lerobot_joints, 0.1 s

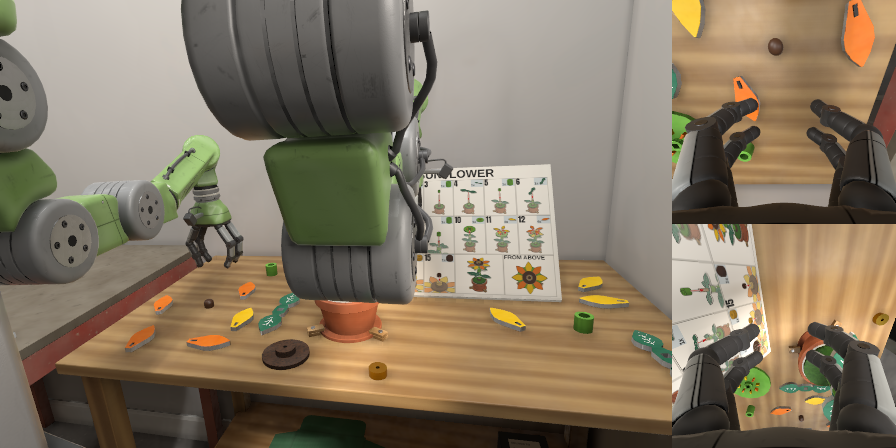R joints -9 26 70 13 125 141 -53, 616 -117 166, 1 -1 -100, -99 -13 0, 53, tips 18 -35 147, 18 35 147, -18 35 147, -18 -35 146. L joints 17 14 63 31 53 -137 -47, 577 344 85, 0 -1 -100, -13 99 -1, 58, tips 19 37 147, 18 -37 146, -18 -37 146, -18 37 146. Torso joints 601. Base. Camera -149 -307 402, 88 40 -26, 39 -92 -7
{"right_j1.pos": -8.7, "right_j2.pos": 26.3, "right_j3.pos": 69.9, "right_j4.pos": 13.5, "right_j5.pos": 125.1, "right_j6.pos": 140.7, "right_j7.pos": -53.2, "right_grip.pos": 42, "right_thumb_x.pos": 18.3, "right_thumb_y.pos": -34.5, "right_thumb_z.pos": 146.9, "right_index_x.pos": 18.4, "right_index_y.pos": 34.7, "right_index_z.pos": 146.8, "right_middle_x.pos": -18.4, "right_middle_y.pos": 34.8, "right_middle_z.pos": 146.5, "right_ring_x.pos": -18.4, "right_ring_y.pos": -35.0, "right_ring_z.pos": 146.4, "left_j1.pos": 16.7, "left_j2.pos": 14.3, "left_j3.pos": 62.6, "left_j4.pos": 30.6, "left_j5.pos": 52.5, "left_j6.pos": -137.3, "left_j7.pos": -47.3, "left_grip.pos": 46, "left_thumb_x.pos": 18.8, "left_thumb_y.pos": 36.8, "left_thumb_z.pos": 146.6, "left_index_x.pos": 18.4, "left_index_y.pos": -37.2, "left_index_z.pos": 146.4, "left_middle_x.pos": -18.4, "left_middle_y.pos": -37.1, "left_middle_z.pos": 146.2, "left_ring_x.pos": -18.4, "left_ring_y.pos": 36.9, "left_ring_z.pos": 146.4, "t1.pos": 600.7, "forward.pos": 0.0, "left.pos": 0.0, "turn_left.pos": 0.0}

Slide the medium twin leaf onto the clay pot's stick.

{"right_j1.pos": -13.7, "right_j2.pos": 27.9, "right_j3.pos": 69.2, "right_j4.pos": 12.8, "right_j5.pos": 124.8, "right_j6.pos": 141.8, "right_j7.pos": -64.8, "right_grip.pos": 43, "right_thumb_x.pos": 18.2, "right_thumb_y.pos": -34.8, "right_thumb_z.pos": 146.9, "right_index_x.pos": 18.4, "right_index_y.pos": 35.1, "right_index_z.pos": 146.9, "right_middle_x.pos": -18.4, "right_middle_y.pos": 35.3, "right_middle_z.pos": 146.5, "right_ring_x.pos": -18.4, "right_ring_y.pos": -35.3, "right_ring_z.pos": 146.5, "left_j1.pos": 16.6, "left_j2.pos": 14.1, "left_j3.pos": 62.9, "left_j4.pos": 30.8, "left_j5.pos": 52.4, "left_j6.pos": -137.3, "left_j7.pos": -47.2, "left_grip.pos": 46, "left_thumb_x.pos": 18.8, "left_thumb_y.pos": 36.9, "left_thumb_z.pos": 146.6, "left_index_x.pos": 18.4, "left_index_y.pos": -37.6, "left_index_z.pos": 146.4, "left_middle_x.pos": -18.4, "left_middle_y.pos": -37.4, "left_middle_z.pos": 146.2, "left_ring_x.pos": -18.4, "left_ring_y.pos": 36.7, "left_ring_z.pos": 146.5, "t1.pos": 599.4, "forward.pos": 0.1, "left.pos": 0.1, "turn_left.pos": 0.0}
